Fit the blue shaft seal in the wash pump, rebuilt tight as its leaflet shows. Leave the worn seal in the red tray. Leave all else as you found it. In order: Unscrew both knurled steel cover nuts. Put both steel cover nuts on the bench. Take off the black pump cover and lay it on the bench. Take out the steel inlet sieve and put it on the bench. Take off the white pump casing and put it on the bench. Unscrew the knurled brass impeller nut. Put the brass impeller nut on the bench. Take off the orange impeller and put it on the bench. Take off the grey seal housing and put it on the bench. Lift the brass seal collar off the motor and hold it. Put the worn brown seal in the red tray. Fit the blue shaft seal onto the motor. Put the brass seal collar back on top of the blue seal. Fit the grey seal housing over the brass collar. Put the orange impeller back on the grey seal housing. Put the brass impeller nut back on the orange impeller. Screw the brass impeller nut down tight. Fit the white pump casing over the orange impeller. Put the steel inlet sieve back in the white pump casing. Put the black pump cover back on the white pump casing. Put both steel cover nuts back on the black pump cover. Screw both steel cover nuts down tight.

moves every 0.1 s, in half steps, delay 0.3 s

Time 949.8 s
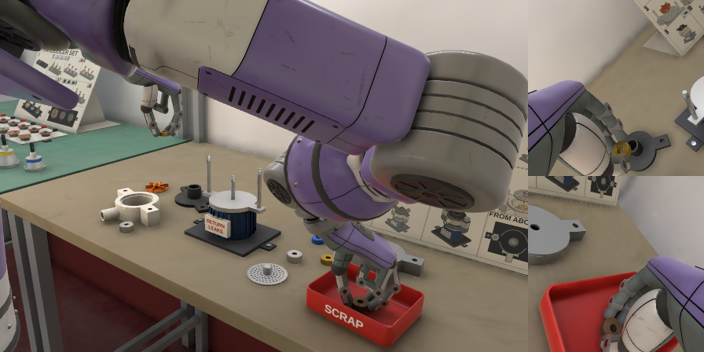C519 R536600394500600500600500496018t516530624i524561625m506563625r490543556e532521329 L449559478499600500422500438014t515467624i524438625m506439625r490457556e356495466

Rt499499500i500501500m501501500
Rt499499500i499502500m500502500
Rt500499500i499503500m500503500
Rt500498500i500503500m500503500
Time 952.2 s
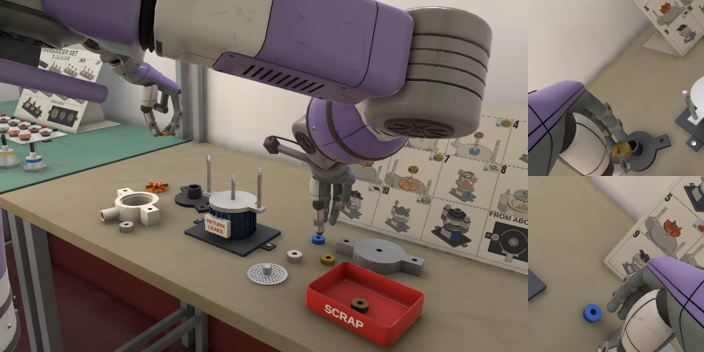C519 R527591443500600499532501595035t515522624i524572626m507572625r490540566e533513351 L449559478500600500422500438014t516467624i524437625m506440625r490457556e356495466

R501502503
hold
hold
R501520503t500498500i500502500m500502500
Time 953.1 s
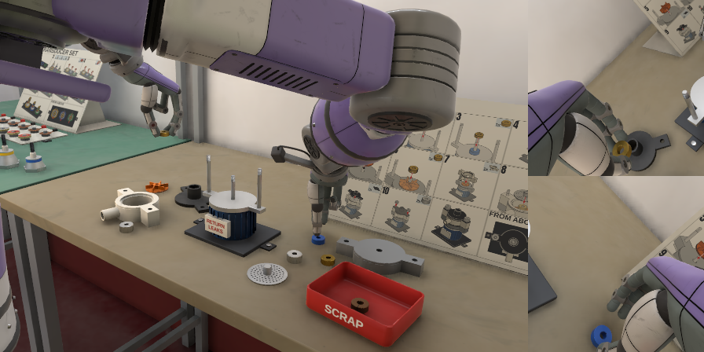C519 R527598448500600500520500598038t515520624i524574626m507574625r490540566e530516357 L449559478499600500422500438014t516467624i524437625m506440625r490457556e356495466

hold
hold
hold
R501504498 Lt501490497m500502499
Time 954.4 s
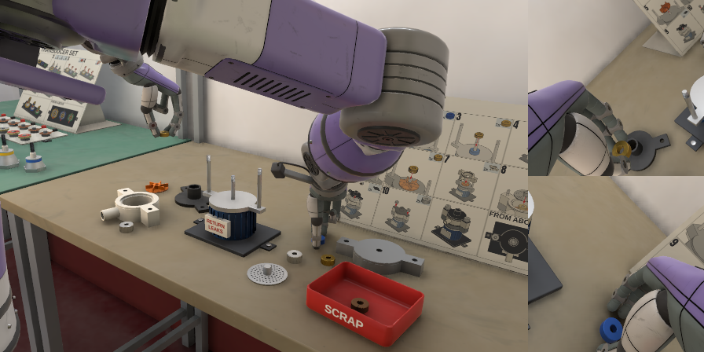C519 R527602448500600500520500598039t515520624i524574626m507574625r490540566e529518358 L449559478499600500422500438014t515467624i524438625m506440625r490457556e356495466

Rt500505500i500494500m500495500
hold
Rt500505500i500494500m500495500
Rt500505500i500494500m500495500
Ri500494500m500495500
Rt500505500i500494500m500495500
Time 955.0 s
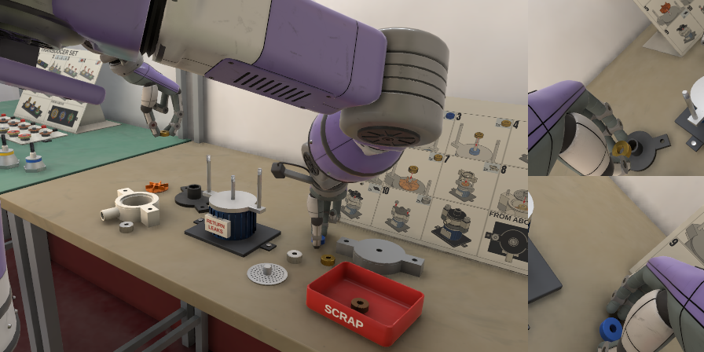C519 R527602448500600500521500598031t515524625i524568626m507570625r490540566e529518358 L449559478499600500422500438014t515467624i524438625m506440625r490457556e356495466

Rt500505500i500494500m500495500
Rt500502500i500494500m500495500
Rt500503499i499498499m500499499
Rt500508497i499497498m500498498r500500499
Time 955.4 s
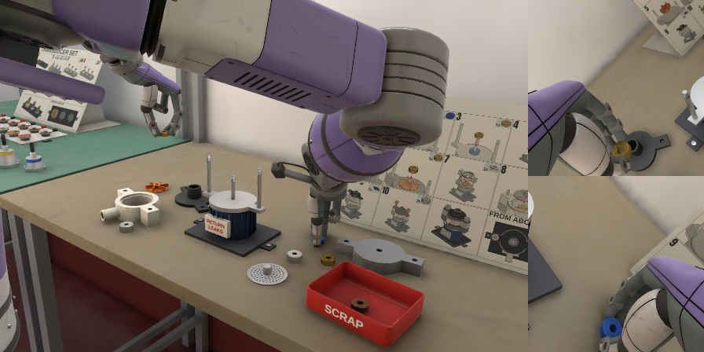C519 R527602448500600500521500598020t515528625i524562626m507564626r490540566e529518358 L449559478499600500422500438014t515467624i524438625m506440625r490457556e356495466

Rt501513496i499496498m499497498r500500497
Rt501513496i499494498m499495498
R500492500t501511497r500500497
R500476500r500500497
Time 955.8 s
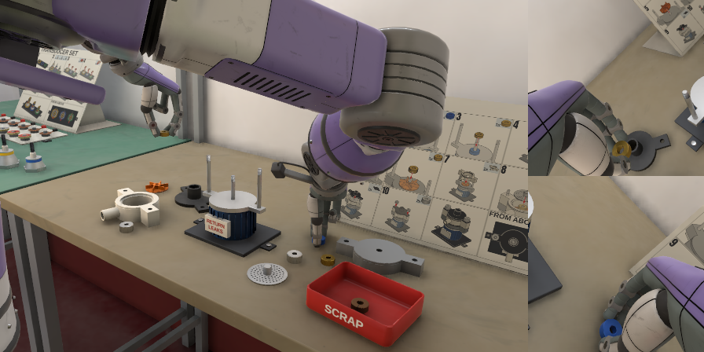C519 R527602448500600500521500598018t515529624i524560625m506563625r490541565e529518358 L449559478499600500422500438014t515467624i524438625m506440625r490457556e356495466

R499452502r500500497
R495428502500502500500
R488408500r500501497
R480398503500502500500e514450487
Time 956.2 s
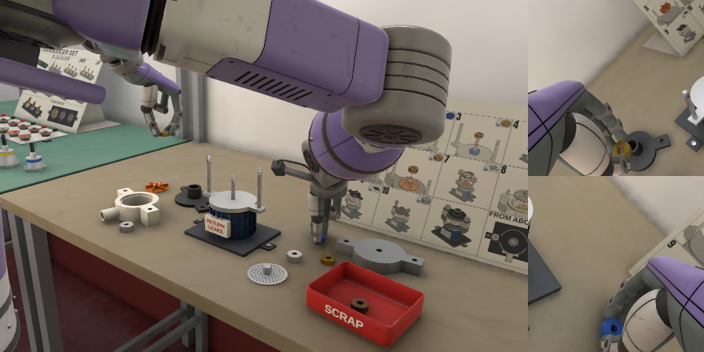C519 R527598448500600500521500598017t515530624i524560625m506563625r490541561e531516357 L449559478499600500422500438014t515467624i524438625m506440625r490457556e356495466

R467396507500504500500e512448495
R449402508r500501498e506454506
R435418510499504502500
R419428514
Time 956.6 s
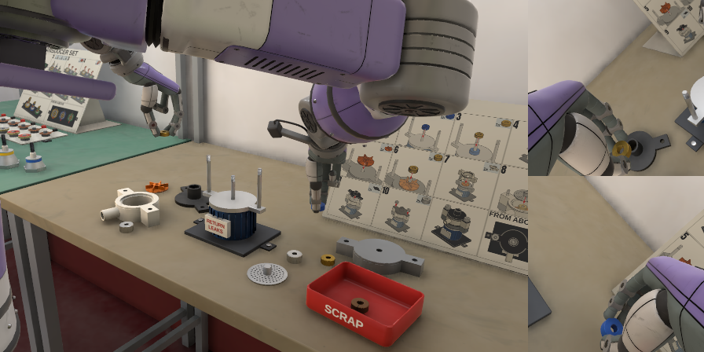C519 R524579448501600501522499597017t515530624i524560625m506563625r490541558e533506354 L449559478499600500422500438014t515467624i524438625m506440625r490457556e356495466

R404454515498502499500
R395476515498504499500
R397498516e478504561
R412524515500502500500e473514556
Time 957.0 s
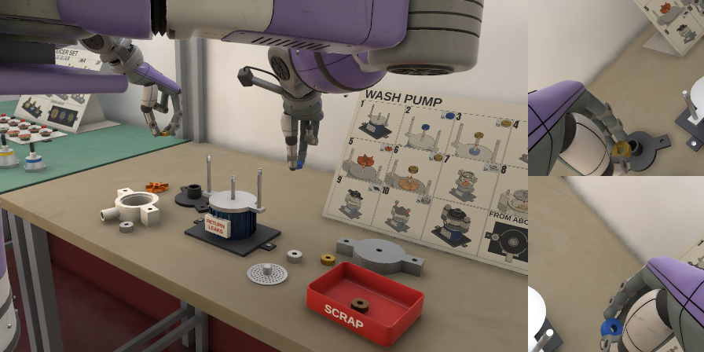C519 R509562450500600501525499597017t515530624i524560625m506563625r490542556e533501359 L449559478499600500422500438014t515467624i524438625m506440625r490457556e356495466

R432540510500502500500e475526545
R460546505e483530527
R486540501e491524511
R497520501
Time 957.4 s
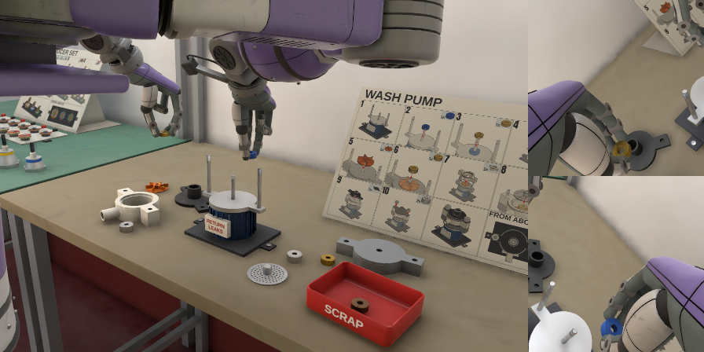C519 R489564453501600500527500596017t515530624i524560625m506563625r490542556e527504371 L449559478499600500422500438014t515467624i524438625m506440625r490457556e356495466

R500504500
hold
hold
hold
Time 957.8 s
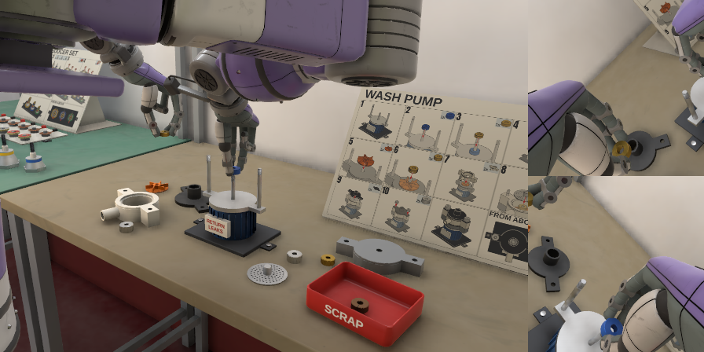C519 R486570454500600500528500596017t515530624i524560625m506563625r490542556e526507372 L449559478500600500422500438014t515467624i524438625m506440625r490457556e356495466

R499500502
R499502502
R497504501500502500500
R500506500
R500508500
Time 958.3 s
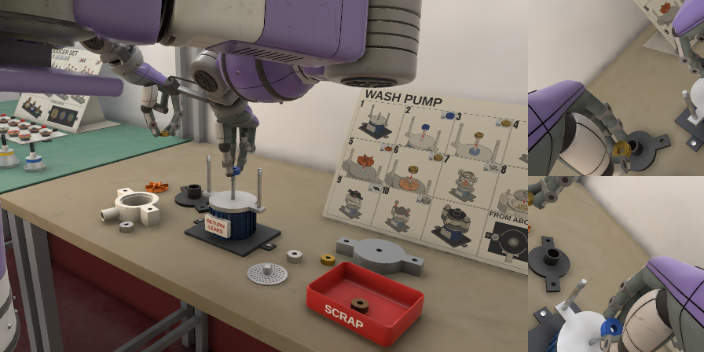C519 R485570454500600500528500596017t515530624i524560625m506563625r490542556e526507372 L449559478499600500422500438014t515467624i524438625m506440625r490457556e356495466

R500510500
R498512499
R500512500
R500510500
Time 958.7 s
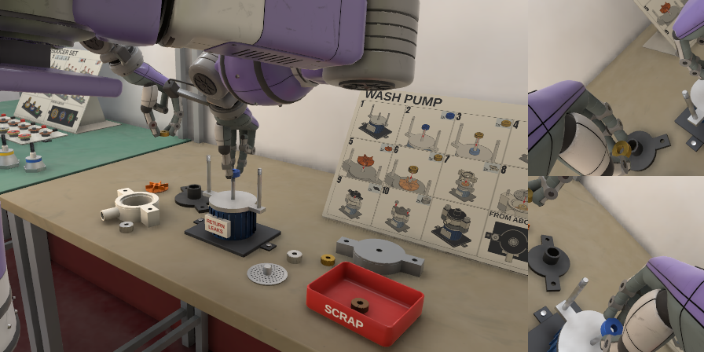C519 R485572454500600500528500596017t515530624i524560625m506563625r490542556e526508372 L449559478499600500422500438014t515467624i524438625m506440625r490457556e356495466

R500510500
R500512500
R500512500
R500510500
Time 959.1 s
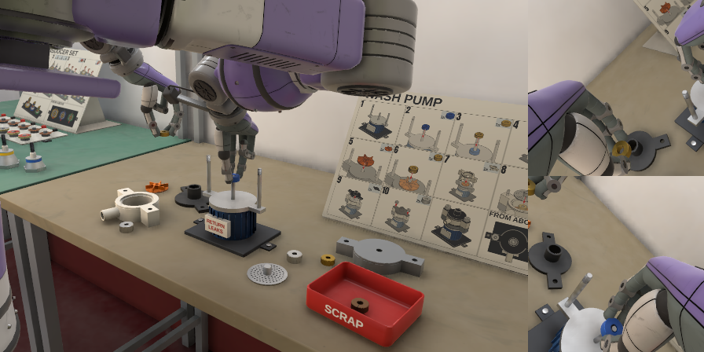C519 R485574454501600500528500596017t515530624i524560625m506563625r490542556e525510372 L449559478499600500422500438014t515467624i524438625m506440625r490457556e356495466

R500510500
R500510500t501510498i498493498m500494498r499501499
R500510500
R500510500
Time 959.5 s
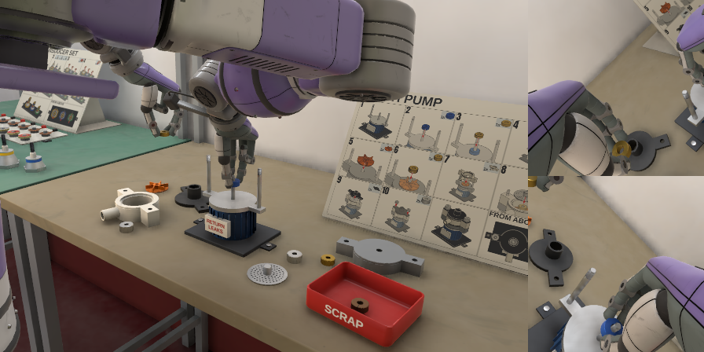C519 R485577454500600500528500596017t515530624i524560625m506563625r490542556e525511372 L449559478499600500422500438014t515467624i524438625m506440625r490457556e356495466

R500512500
R500512500
R500510500
R500510500
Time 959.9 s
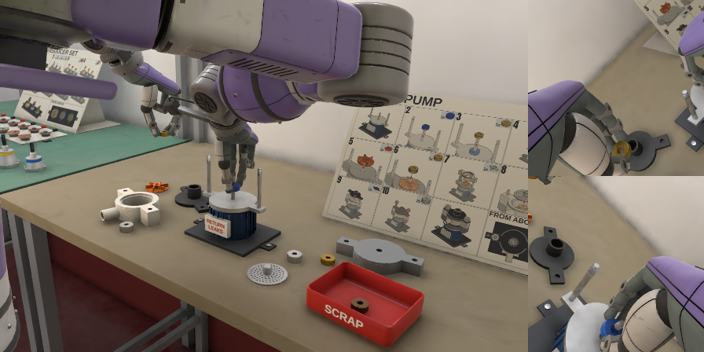C519 R485579454500600500528500596017t515529624i523560625m506562625r489543555e525513372 L449559478499600500422500438014t515467624i524438625m506440625r490457556e356495466

R500510500
R500510500
R500512500
R500512500
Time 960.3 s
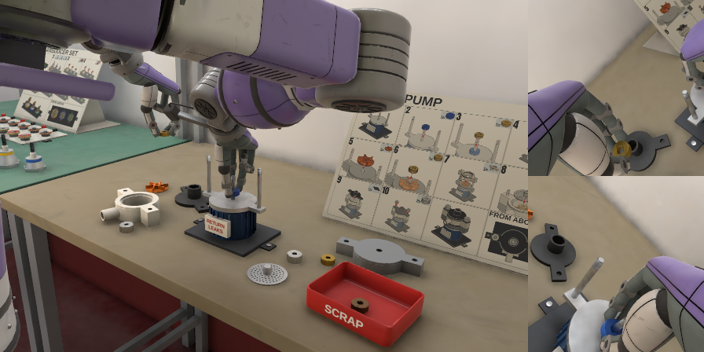C519 R485581454501600500528500596017t515529624i523560625m506562625r489543555e524514372 L449559478499600500422500438014t515467624i524438625m506440625r490457556e356495466

R500508500
R500504500
hold
hold
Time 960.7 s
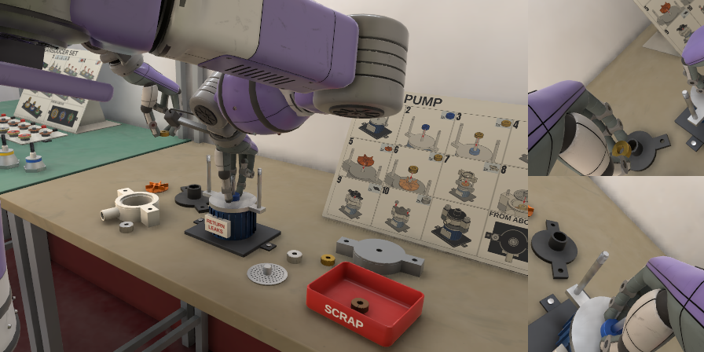C519 R485583454500600500528500596017t515529624i523560625m506562625r489543555e524515372 L449559478499600500422500438014t515467624i524438625m506440625r490457556e356495466

R500500500
hold
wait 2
Rt501508498i500496499m500497499
Rt500502500i500499500m500499500
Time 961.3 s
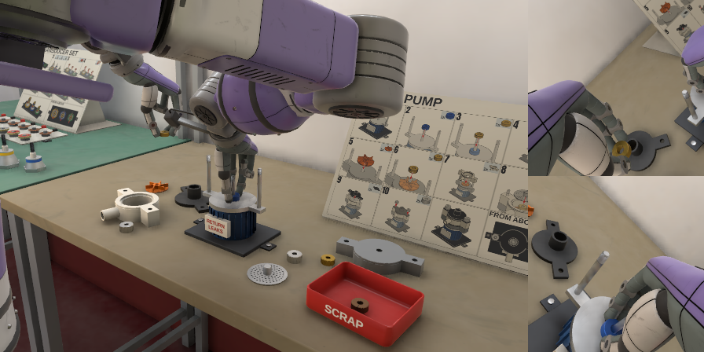C519 R485583454500600500528500596017t515529624i523560625m506562625r489543555e524515372 L449559478499600500422500438014t515467624i524438625m506440625r490457556e356495466

Rt500499500i500501500m500501500
Rt500498500i499501500m500501500
Rt500498500i500502500m500502500
Rt500497500i500503500m500503500
Rt500493500i500510500m500507500r500499503
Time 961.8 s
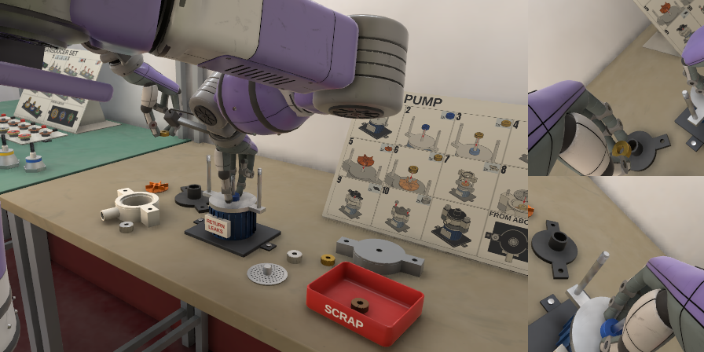C519 R485583454500600500528500596021t515527624i523561626m506564625r489543555e524515372 L449559478499600500422500438014t515467624i524438625m506440625r490457556e356495466

Rt501487500i500514500m500511500r500499505
Rt501481499i500518500m500515500r500499505
Rt500484499i500519499m500514500r501499505
Rt500494500i500515499r501499505
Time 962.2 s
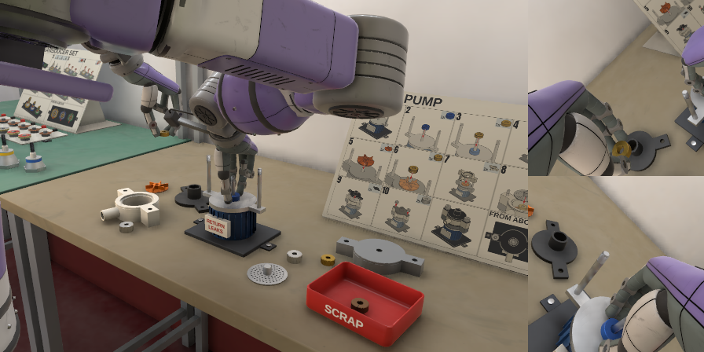C519 R485583454500600500528500596042t515517625i523573626m506574625r489542559e524515372 L449559478499600500422500438014t515467624i524438625m506440625r490457556e356495466

Rt500501501i500504500r500499504
R500496500i500497500r500499503
R500480500
R504460497 L505500496
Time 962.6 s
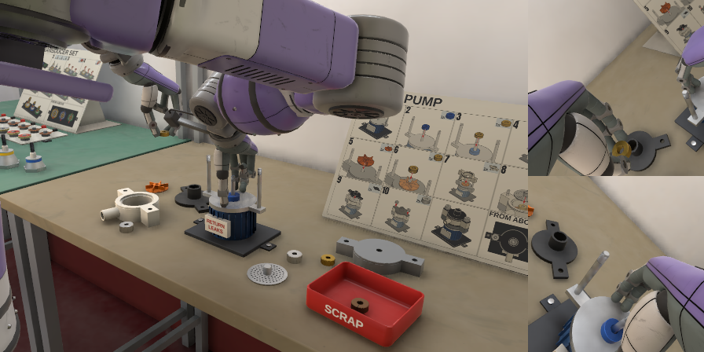C519 R485583454500600500528500596065t515507624i523590625m506585625r490541565e524515372 L449559478499600500422500438014t515467624i524438625m506440625r490457556e356495466

R511444492500498500500 L518500487
R526444482 L537500475500502500500
R546460471500498500500e530466455 L557500463500504500500
R566480459e532472438 L572500453500506500500
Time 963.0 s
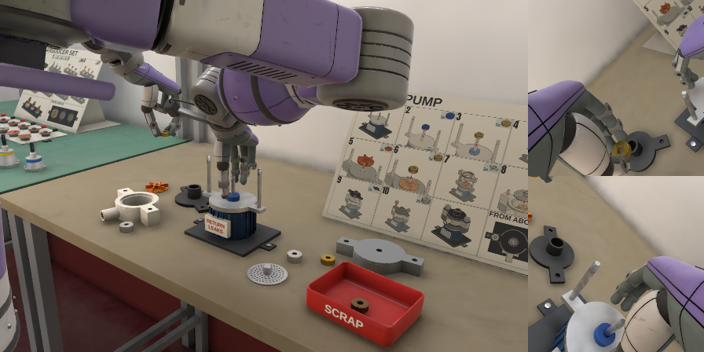C519 R486576453501600500528499596062t515509625i523586625m506585625r490540566e526512371 L450559477500600500422500438014t515467624i524438625m506440625r490457556e357495467

R581496454499496502500e531480424 L582502447500506500500
R588502453e526486421 L582506447500504500500
R592506455e521488422 L580512446500504500500
R595508457500498500500e517488429 L578520447500506500500
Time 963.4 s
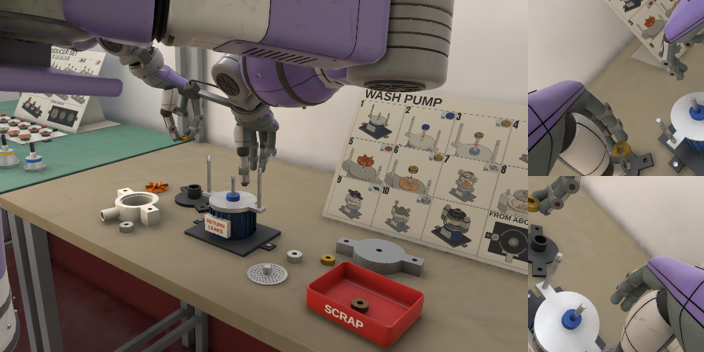C519 R499570446500600500526499597062t515509625i523586625m506585625r490540566e532506359 L464559468499600500420500441014t515467624i524438625m506440625r490457556e372496470

R596510464e511488440 L569532454
R595516469500498500500 L554542464501504498500
R598520472500498500500 L535540478501504498500
R596528476498496499500 L515534490
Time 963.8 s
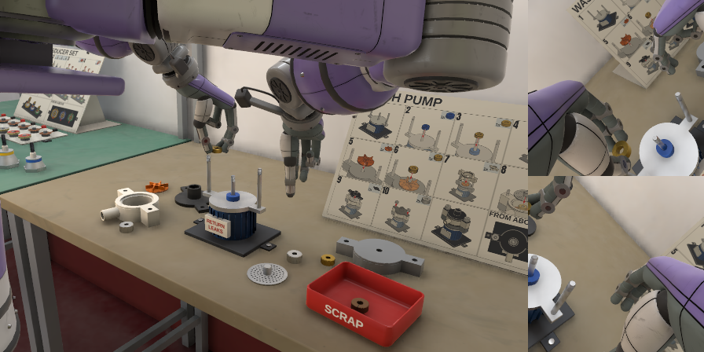C519 R519572437500600500524500597062t515509625i523586625m506585625r490540566e536503344 L481564457499600500418499443014t515467624i524438625m506440625r490457556e391499469

R595534482 L504518497
R586544486500498500500
R576560487500498500500
R557566493e495522520
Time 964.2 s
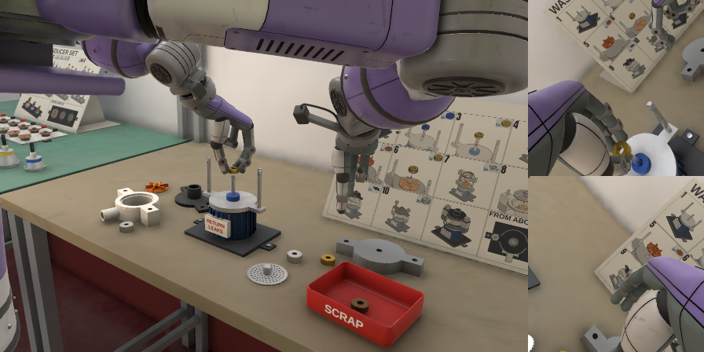C519 R539577432500600500522500598062t515509625i523586625m506585625r490540566e536503338 L486570454499600500417500445014t515467624i524438625m506440625r490457556e397504468

R533558498501498498500e495520522 L500500500
R513540501
R504520500
hold
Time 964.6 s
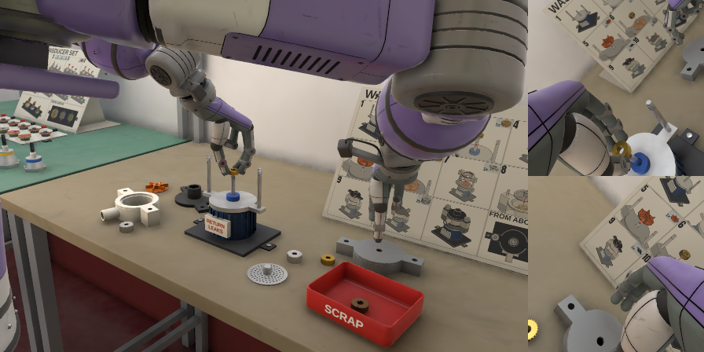C519 R551590430500600500521500598062t515509625i523585625m506585625r490540566e535508341 L485570454499600500417500445014t515467624i524438625m506440625r490457556e397504468

R500500500
hold
Rt500495499i500505500m500505500
Rt500489499i500510500m500510500
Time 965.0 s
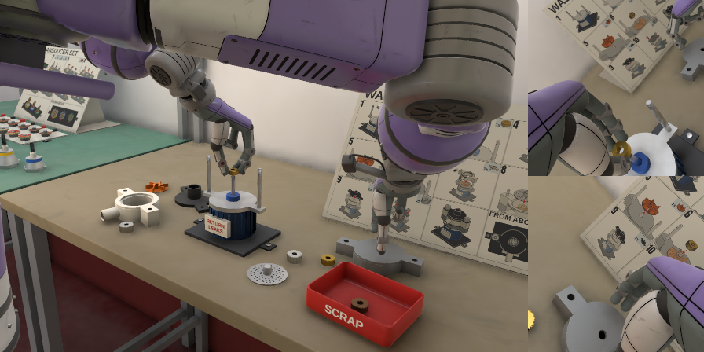C519 R552592430500600500521500598062t515509625i523585625m506585625r490540566e535509342 L485570454499600500417500445014t515467624i524438625m506440625r490457556e397504468

Rt500485500i500515501m500515500 L500502500
Rt500484499i500511500m500516500 L500504500
Ri500508498 L500506500
L500508500
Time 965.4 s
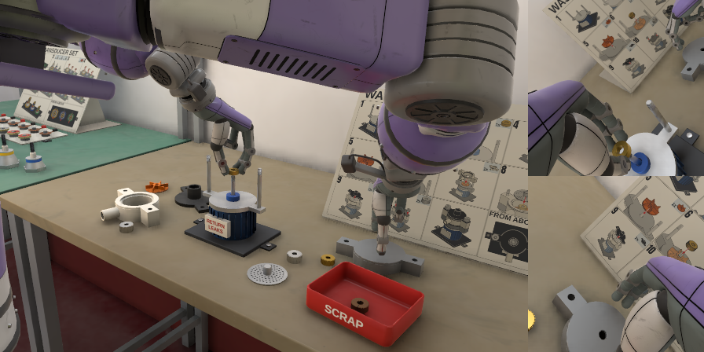C519 R552592430500600500521500598084t515498625i523597626m506596626r490540566e535509342 L485571454499600500417500445014t515467624i524438625m506440625r490457556e397504468

L500510500
L500510500
R500502500 L500510500
R500506500 L500510500
